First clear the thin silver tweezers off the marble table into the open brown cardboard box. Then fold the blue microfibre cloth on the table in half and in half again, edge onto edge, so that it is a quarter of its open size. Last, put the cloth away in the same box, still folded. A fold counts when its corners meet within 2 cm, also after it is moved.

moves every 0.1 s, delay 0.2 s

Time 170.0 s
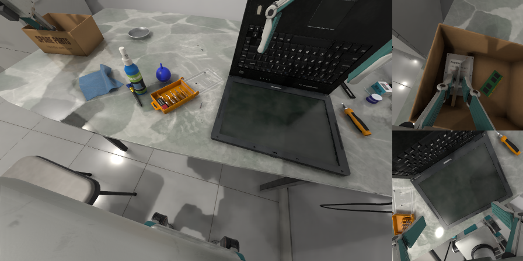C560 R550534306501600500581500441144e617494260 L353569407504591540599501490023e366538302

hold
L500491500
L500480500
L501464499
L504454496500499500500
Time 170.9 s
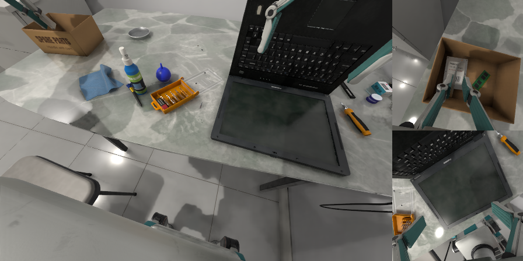C560 R550534306501600500581500441144e617494260 L355553404503592539600500492024e368531305

L535479451489484497500
L537491447489483497500
L538501446489483496500e474485474
L538509445488483496500e474485470
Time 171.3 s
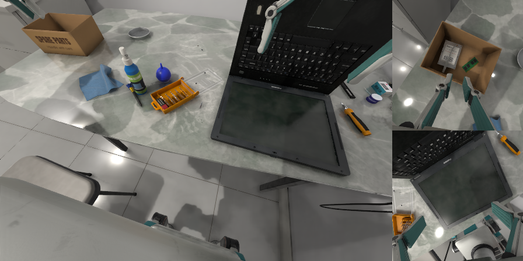C560 R550534306501600500581500441144e617494260 L365541389499595530599498510027e364528302

L538517445488483496503e477484472
L538522446488483495500e481488475
L537526447488483495500
L536529448488483495500
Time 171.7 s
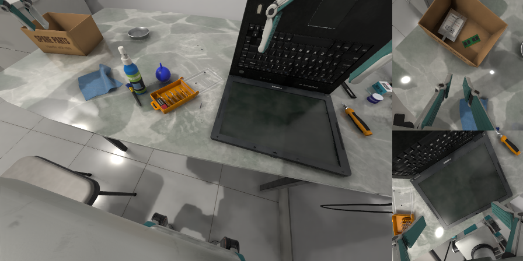C560 R550534305501600500581500441144e616494260 L378543371497598519595497530030e355523292

L535532450488483496500
L534535451488484496500
L533536454491488497500
L530536458
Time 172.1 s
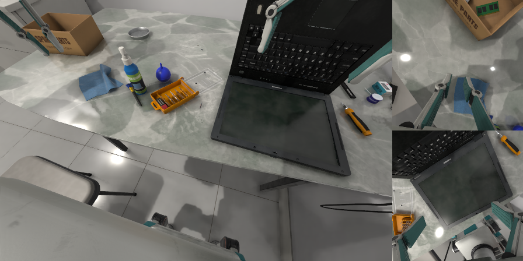C560 R550534305501600500581500441144e616494260 L390553354498600507587498549030e350522285

L524531466497497498500
L518524475
L510514486
hold
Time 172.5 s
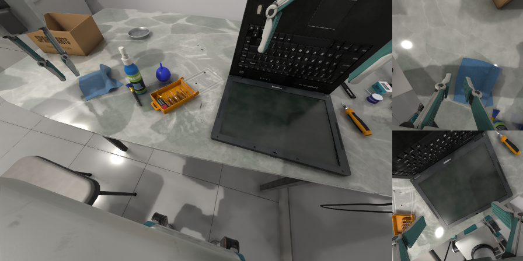C560 R550534305501600500581500441144e616494260 L399564340500600501583500556030e347525280

hold
hold
L500508499
L500516498
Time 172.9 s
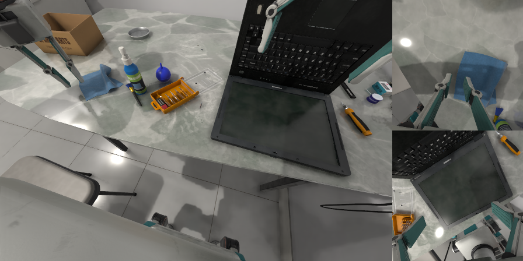C560 R550534305501600500581500441144e617494260 L401567338500600500583499556030e346526278

L499521497
L499519498500500501492
L500512499
L502506501500500500484
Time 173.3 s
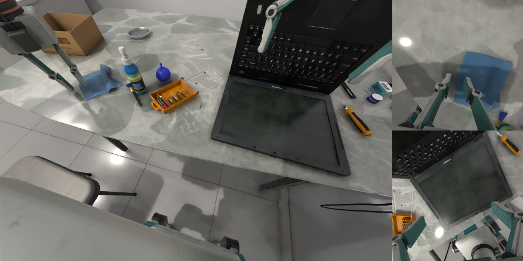C560 R550534305501600500581500441144e617494260 L401572337501600500583500556030e345526277

hold
L501504502499500500493
L502504501499500501493
L502504501
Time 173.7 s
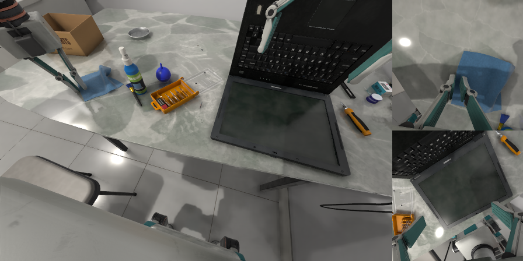C560 R550534306501600500581500441144e616494260 L401573337501600500583499556009e345527277

L501504501500500500495
hold
hold
L499503500
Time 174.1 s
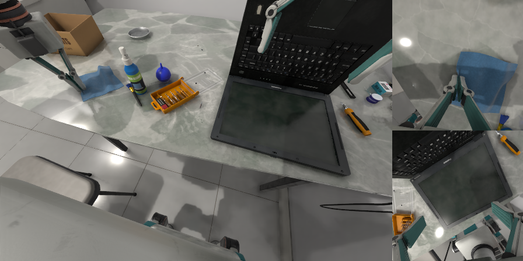C560 R550534306501600500581500441144e616494260 L402573338500600500583500556002e346527278

L495500496
L490497493
L483495488
L482493487
L488487492
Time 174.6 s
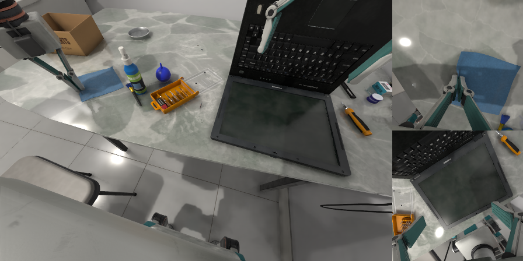C560 R550534305500600500581500441144e616494260 L401573337501600500583500556002e345527276

L497481499
L507478505
L511480508
L510487506
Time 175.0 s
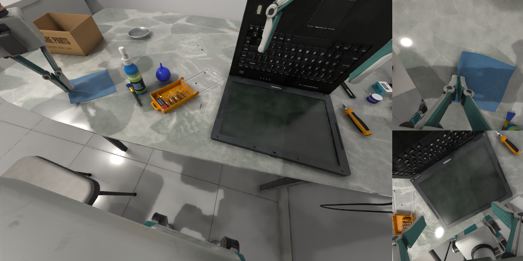C560 R550534305501600500581500441144e617494260 L396569334501600500583499556002e343527272

hold
hold
hold
L506498504500501500500
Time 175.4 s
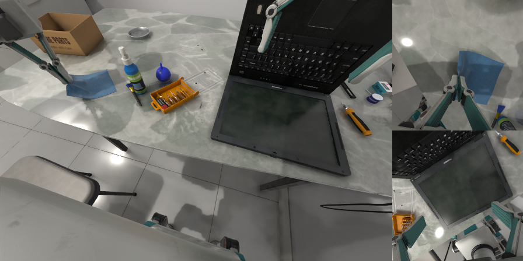C560 R550534305501600500581500441144e616494260 L399564336500600500583500556002e345526277

L513495507
L522493512500502501500
L527492514500503501500
L529496515
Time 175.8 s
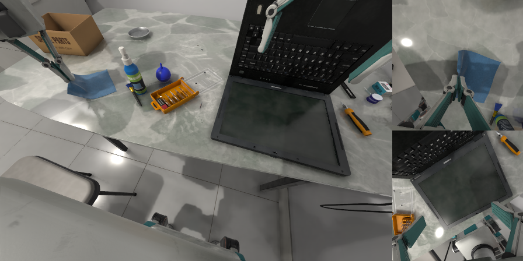C560 R550534305501600500581500441144e617494260 L402563337500600500583500556002e346525279

L528500515500503500500
L526507514
L523512514
L519517512
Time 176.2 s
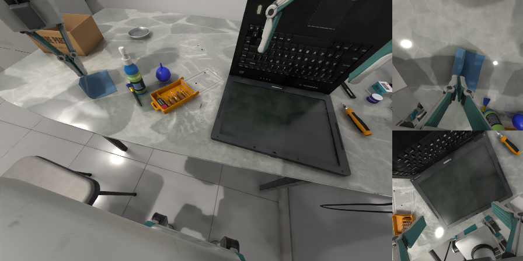C560 R550534305501600500581500441144e616494260 L411562342499600499585501553002e352524288

L516520510
L512521507
L509519505
L505513503
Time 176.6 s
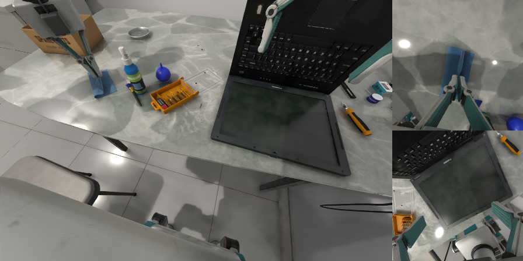C560 R550534305501600500581500441144e617494260 L417566346499600499585501552002e357525293

hold
L500502500
hold
hold
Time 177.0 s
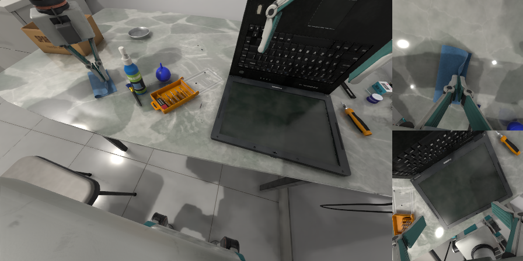C560 R550534305501600500581500441144e617494260 L420571347500600500585500552002e358527295

L502500502
L504500503500500500526
L505498504
L505497503
L504496502
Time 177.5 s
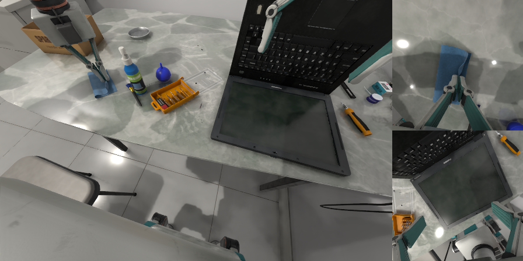C560 R550534305501600500581500441144e617494260 L420572348500600500585500552004e358527295

L503495501
L501492498500502500500
L501489495500506500500
L502489491500516500500
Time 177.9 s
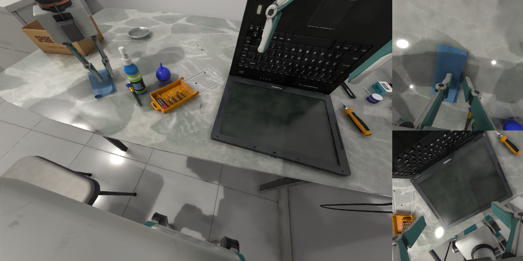C560 R550534305501600500581500441144e616494260 L422571348500600500585500552028e359527297

L503492489500527500500
L502495488500537500500
L503497487499541500500
L503497486499543500500
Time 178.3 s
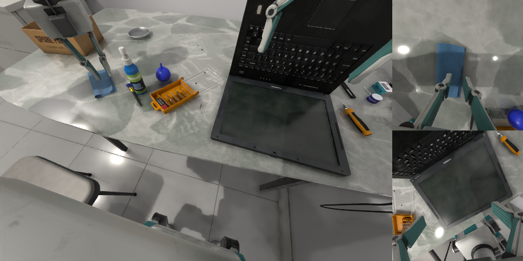C560 R550534305501600500581500441144e616494260 L422567346500600500592500538028e359526296

L503497486499543500500
L503498486500543500500
L503499486500542500500
L503500485500542500500e496501496
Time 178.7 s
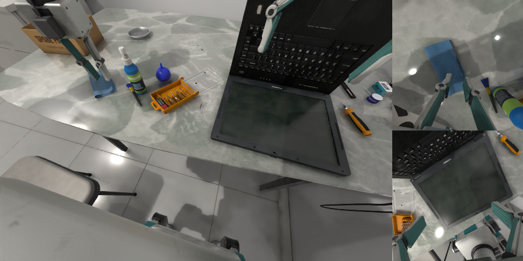C560 R550534305501600500581500441144e616494260 L423566342500600500600500496028e358527295

L503500485500542500500e495500495
L503501486499541500500
L503501487500539500500
L503503486499529500500e497499496
